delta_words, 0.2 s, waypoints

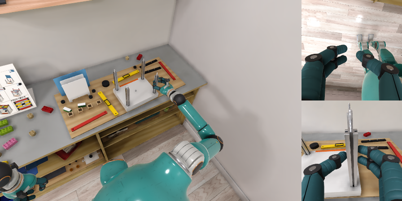R 106 820 790, -52 23 82, 84 -2 54, 18, tips 0 -17 144, 12 18 146, -12 18 146. L -377 751 115, 1 100 0, 81 -1 58, 16, tips 0 17 145, 12 -16 147, -12 -17 146. Base. Camera 1001, 6 79 61, 100 -8 0

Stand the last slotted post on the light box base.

R right 0 open 8t500495500i500505500m500505500 L right 0 open 1t500500500i500500500m500500500 B500500500
